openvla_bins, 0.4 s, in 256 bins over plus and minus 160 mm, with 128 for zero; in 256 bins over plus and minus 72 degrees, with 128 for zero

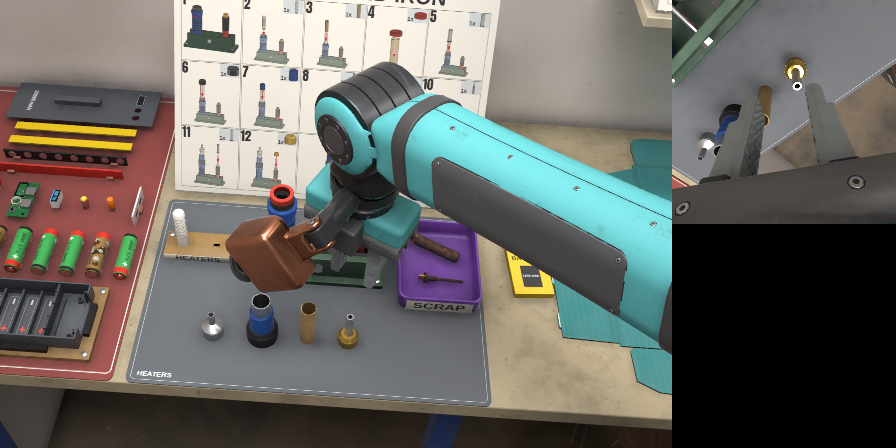R 22 48 855, -5 63 77, 86 43 -30, 32. Camera 814, 5 -64 -77

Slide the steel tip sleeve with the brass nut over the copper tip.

126 154 142 128 127 126 74
